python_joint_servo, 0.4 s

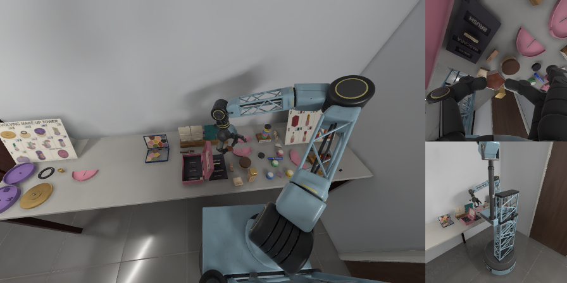R joints 43 63 82 124 113 -85 -52, 532 67 1000, -13 -24 -96, 60 -79 12, 33, tips 0 -30 158, 30 108 169, 0 27 160, -30 106 171. Torso joints 560. Base. Camera 17 199 1706, 63 -3 -78, -5 -100 0
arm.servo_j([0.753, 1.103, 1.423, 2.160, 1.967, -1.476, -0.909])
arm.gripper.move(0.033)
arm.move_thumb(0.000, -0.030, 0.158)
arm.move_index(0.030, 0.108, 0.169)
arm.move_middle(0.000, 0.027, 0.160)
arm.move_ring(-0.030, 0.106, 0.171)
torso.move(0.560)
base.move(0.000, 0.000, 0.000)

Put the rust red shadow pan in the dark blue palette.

arm.servo_j([0.517, 1.109, 1.486, 2.095, 1.916, -1.564, -1.229])
arm.gripper.move(0.019)
arm.move_thumb(0.000, -0.027, 0.157)
arm.move_index(0.030, 0.105, 0.171)
arm.move_middle(0.000, 0.022, 0.158)
arm.move_ring(-0.030, 0.105, 0.171)
